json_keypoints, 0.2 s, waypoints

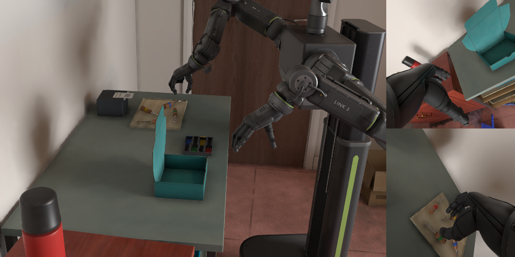R 480 -212 155, 0 -22 -98, 100 -1 0, 33, tips 13 17 104, 20 62 106, 5 62 105, -8 33 56, -18 33 50. L 335 459 254, 0 0 -100, -100 0 0, 81, tips 13 10 103, 18 -89 104, 3 -90 105, -11 -90 102, -24 -88 86. Base. Camera 587 1511 787, -8 -91 -42, -100 8 2
{"right": {"points": [480.4, -185.8, 271.7, 453.7, -211.5, 154.5, 506.7, -211.9, 154.5], "thumb": [12.9, 16.5, 104.4], "index": [19.8, 62.0, 105.6], "middle": [5.1, 62.2, 105.3], "ring": [-8.3, 33.4, 55.7], "little": [-18.1, 32.8, 50.2]}, "left": {"points": [335.1, 459.8, 374.1, 284.5, 459.5, 254.2, 385.1, 459.4, 254.0], "thumb": [12.6, 10.4, 103.3], "index": [17.7, -89.0, 104.2], "middle": [3.4, -89.5, 105.2], "ring": [-10.5, -90.1, 102.1], "little": [-23.7, -87.9, 85.7]}, "base": [0.0, 0.0, 0.000]}

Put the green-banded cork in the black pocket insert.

{"right": {"points": [485.2, -220.1, 245.2, 458.9, -251.0, 129.2, 511.7, -251.3, 129.4], "thumb": [12.9, 16.7, 104.4], "ring": [-8.3, 33.4, 55.6], "little": [-17.8, 32.8, 50.8]}, "left": {"points": [335.0, 460.0, 374.1, 284.5, 459.7, 254.2, 385.1, 459.6, 254.0]}, "base": [0.0, 0.2, 0.000]}
